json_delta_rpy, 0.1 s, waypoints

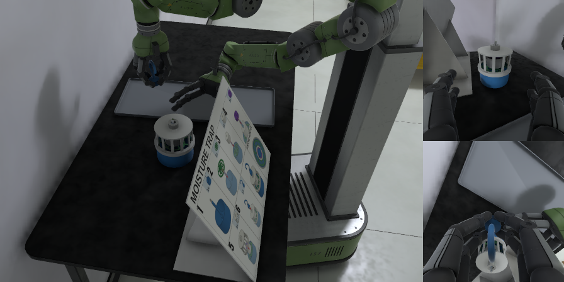R 553 36 155, 0 0 -100, -95 -31 0, 3, tips 19 -10 146, 18 9 146, -18 11 147, -18 -12 147. L 440 102 78, 57 80 -20, 81 -58 0, 126, tips 18 74 147, 18 -74 147, -18 -74 147, -18 74 147. Base. Camera 521 1006 823, -10 -72 -69, -99 13 1

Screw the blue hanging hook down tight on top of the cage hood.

{"right": {"position": {"x": -23.8, "y": 71.2, "z": 15.2}, "rotation": {"roll": 0.2, "pitch": -0.1, "yaw": 13.5}, "thumb": {"thumb_x": -0.2, "thumb_y": 0.4, "thumb_z": -0.1}, "index": {"index_x": 0.0, "index_y": -1.0, "index_z": -0.3}, "middle": {"middle_x": 0.0, "middle_y": -1.3, "middle_z": -1.0}, "ring": {"ring_x": 0.0, "ring_y": 1.4, "ring_z": -0.5}}, "left": {"position": {"x": 0.4, "y": 0.4, "z": -0.5}, "rotation": {"roll": -0.2, "pitch": 0.1, "yaw": 0.1}}, "base": {"forward": -0.7, "left": 0.4, "turn_left": 0.0}}
